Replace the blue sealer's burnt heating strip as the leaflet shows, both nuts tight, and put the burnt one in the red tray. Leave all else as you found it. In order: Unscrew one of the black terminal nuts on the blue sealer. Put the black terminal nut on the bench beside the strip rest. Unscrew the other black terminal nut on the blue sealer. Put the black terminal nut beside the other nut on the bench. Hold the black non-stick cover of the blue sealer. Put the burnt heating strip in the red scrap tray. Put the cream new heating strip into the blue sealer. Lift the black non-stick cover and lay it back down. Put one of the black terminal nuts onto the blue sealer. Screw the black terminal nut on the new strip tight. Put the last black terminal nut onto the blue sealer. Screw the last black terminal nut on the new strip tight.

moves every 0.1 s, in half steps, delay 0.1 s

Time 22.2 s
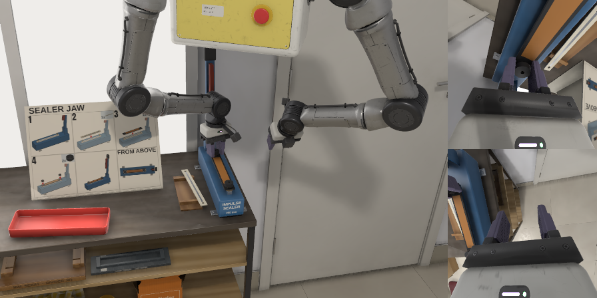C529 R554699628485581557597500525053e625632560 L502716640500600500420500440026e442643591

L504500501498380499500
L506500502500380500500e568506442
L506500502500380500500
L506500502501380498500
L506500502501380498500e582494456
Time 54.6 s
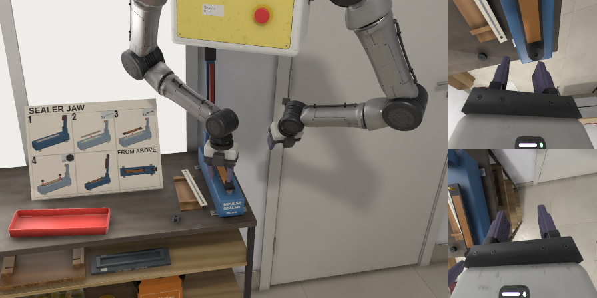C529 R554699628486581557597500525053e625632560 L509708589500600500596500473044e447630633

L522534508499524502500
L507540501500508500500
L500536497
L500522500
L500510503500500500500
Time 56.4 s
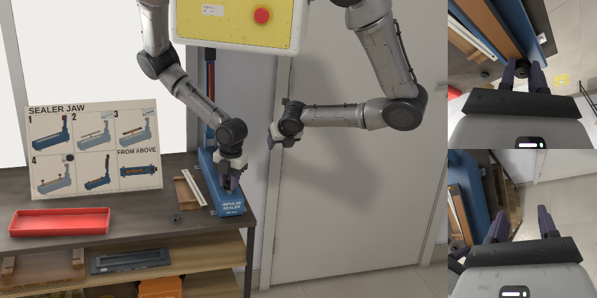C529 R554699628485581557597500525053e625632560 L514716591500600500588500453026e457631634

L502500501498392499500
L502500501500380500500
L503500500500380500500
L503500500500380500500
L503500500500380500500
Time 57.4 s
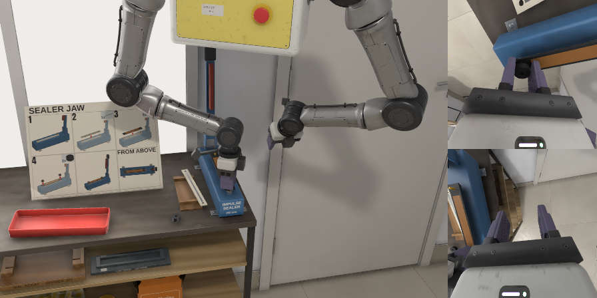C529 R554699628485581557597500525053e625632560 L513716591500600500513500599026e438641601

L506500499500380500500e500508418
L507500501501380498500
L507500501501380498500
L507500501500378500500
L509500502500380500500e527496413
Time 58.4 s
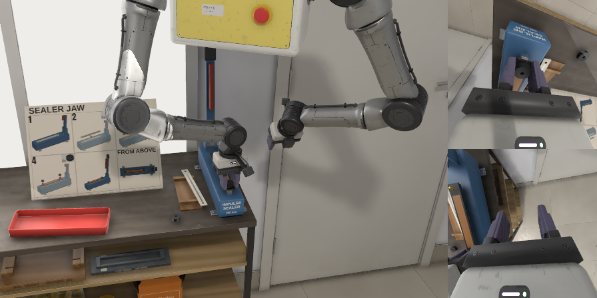C529 R554699628485581557597500525053e625632560 L514716590500600499410500456026e446640556

hold
hold
L502500501500500500500
hold
hold
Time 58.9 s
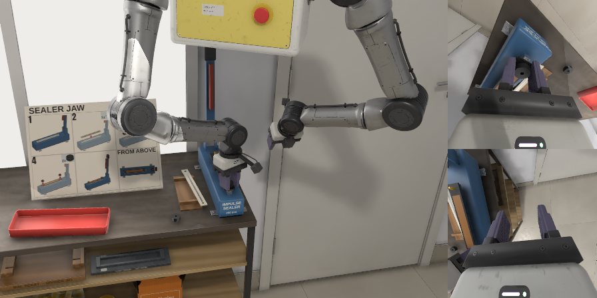C529 R554699628485581557597500525053e625632560 L514716590500600500422500437026e449639551

hold
L502500501500500500510
hold
hold
hold
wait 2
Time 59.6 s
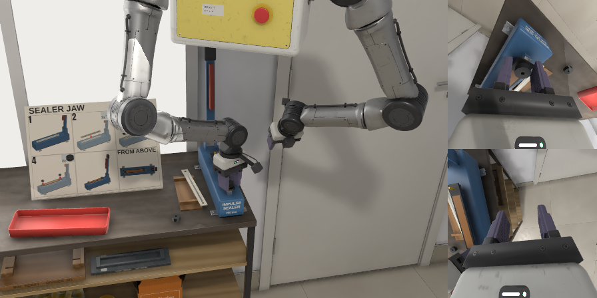C529 R554699628485581557597500525053e625632560 L514716591500600500422500437036e450639551

L498500499500504500500
L499500502500540500500
L500500503500586500500
L499500504502614501500e453516586
L499500502500620500500
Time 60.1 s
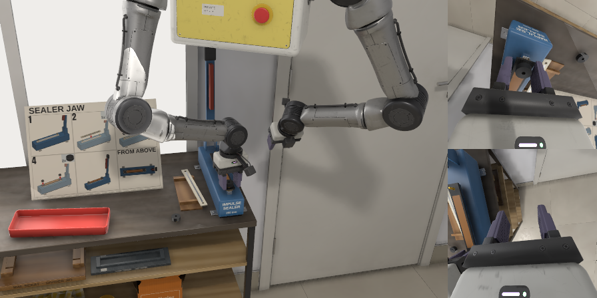C529 R554699628485581557597500525053e625632560 L514716591500600500404500472036e446640557

L497502500500620500500
L498502499498618499500
L500500500500618500500e483502594
L500500500500620500500
L499500502500620500500
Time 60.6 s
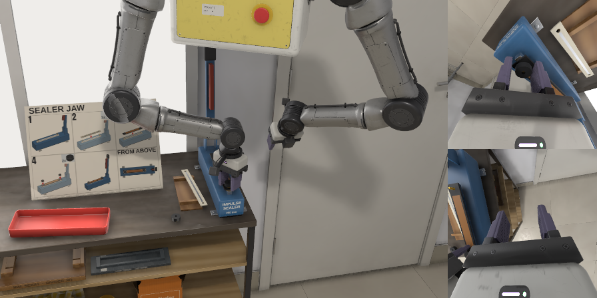C529 R554699628486581557597500525053e625632560 L514716591500600501430500571036e438642580

L500500500499618502500
L500500500499618502500
L502500501500620500500e515490587
L500500500500620500500
L500500500500620500500
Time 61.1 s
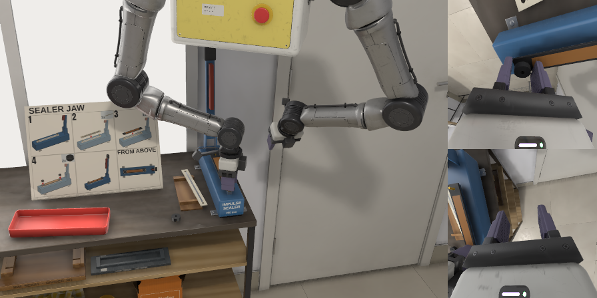C529 R554699628485581557597500525053e625632560 L514716591500600501530499595036e439641602

L500500500497618500500
L502500501499618502500
L502500501500618500500e544478577
L501500498500620500500
L500498500500620500500
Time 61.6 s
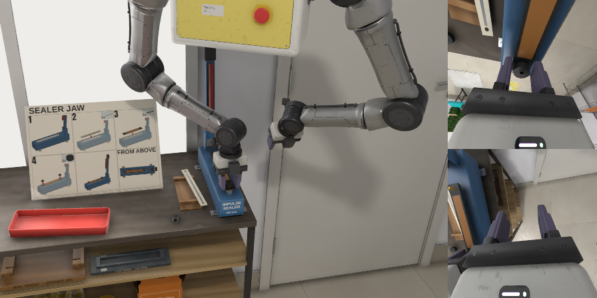C529 R554699628486581557597500525053e625632560 L514717591500600500598500519036e447636622

L500498500499616502500
L500500500499580502500
L500500503500534500500
L498500499
L500500500500500500500
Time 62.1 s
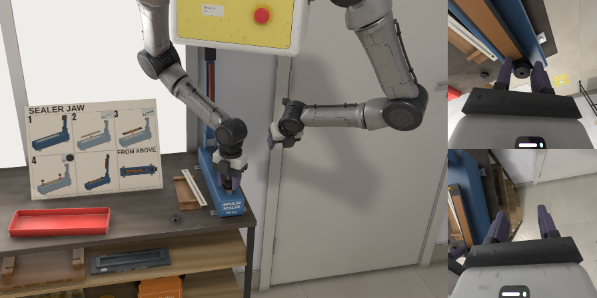C529 R554699628485581557597500525053e625632560 L514716591500600500588500452036e457631634

hold
L500500500500500500480
hold
hold
hold
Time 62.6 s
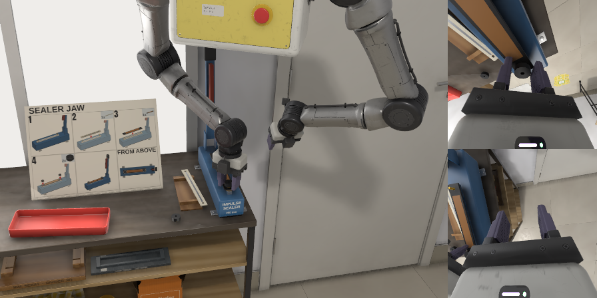C529 R554699628485581557597500525053e625632560 L514716591500600500588500452035e457631635

hold
hold
L500500500500496500500
L500500500500460500500
L503500500500416500500
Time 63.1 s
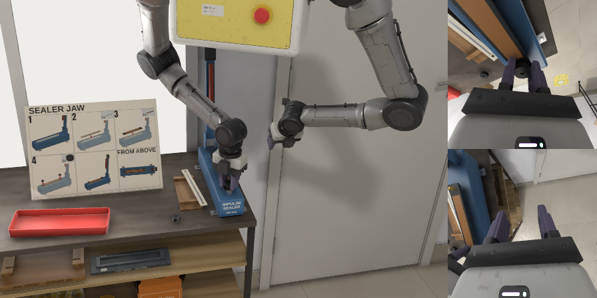C529 R554699628485581557597500525053e625632560 L514716591500600500590500455026e457631634

L503500500500388500500
L501500498498380499500
L501500498498380499500
L501500498500380500500e463518431
L503500500500380500500
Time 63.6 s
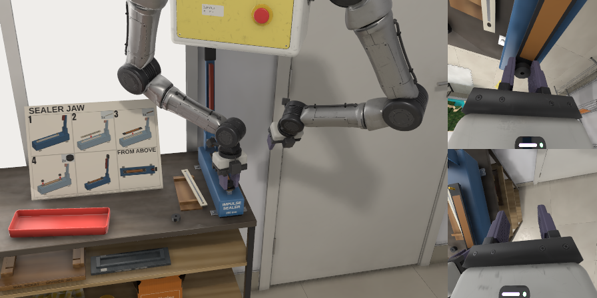C529 R554699628485581557597500525053e625632560 L513716591500600500586500551026e445637619

L503500500498380499500
L503500500498380499500
L503500500500380500500
L503500500500380500500
L504500498500380500500e495508421
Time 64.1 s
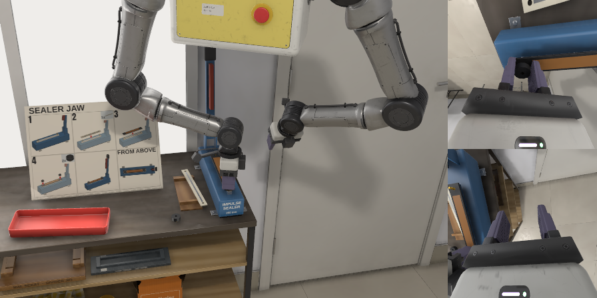C529 R554699628485581557597500525053e625631560 L513716591500600500495500600026e438641599

L504500498500380500500
L504500498500380500500
L506500499500380500500
L506500499500380500500
L504500501501382498500e524496414
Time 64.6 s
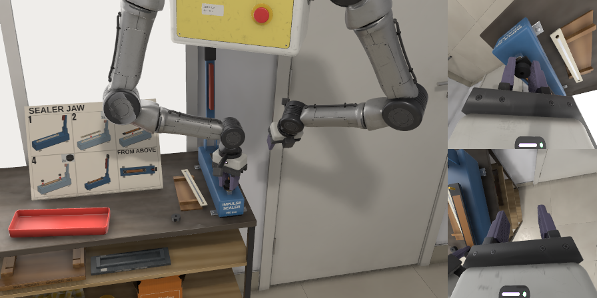C529 R554699628485581557597500525053e625631560 L513716591500600500410500543026e438642577

L504500501501382498500
L504500501500380500500
L504500501500382500500e550484417
L504500501500420500500
L503500500500466500500
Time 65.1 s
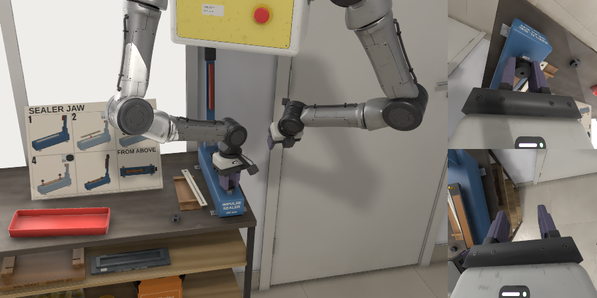C529 R554699628485581557597500525053e625632560 L514716591500600500418500443026e447640554

hold
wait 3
L503500500500500500510
hold
hold
hold
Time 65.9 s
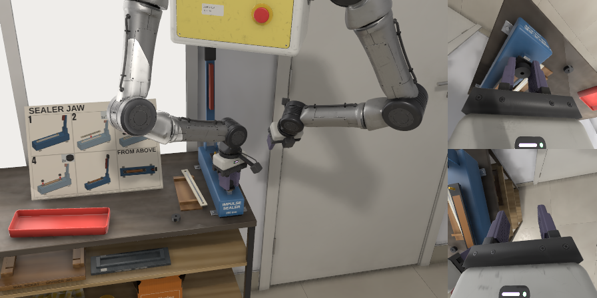C529 R554699628485581557597500525053e624631560 L514716591500600500422500437026e449639551

hold
hold
L500500500500518500500
L500500500500562500500
L497500503500600500500e457516576
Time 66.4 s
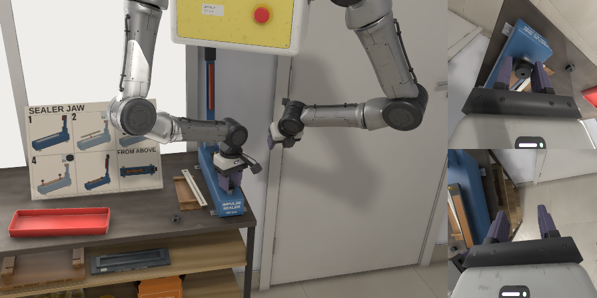C529 R554699628485581557597500525053e625631560 L514716590500600500416500445036e449639552

L496500505500618500500
L499500502500620500500
L501500498500620500500e471506593
L500500500500620500500
L497500503500620500500
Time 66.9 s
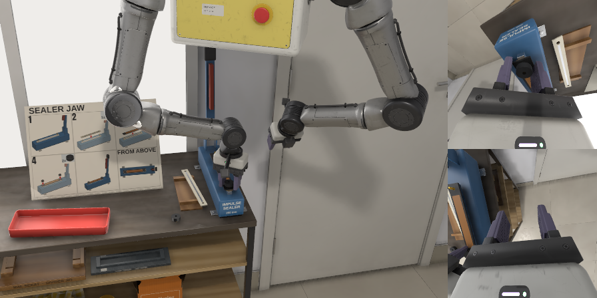C529 R554699628486581557597500525053e625632560 L514716591500600501411500545036e439642573

L498500499497618500500
L501500498497618500500e499496590
L502500501500618500500
L499500502500620500500
L498500499500620500500
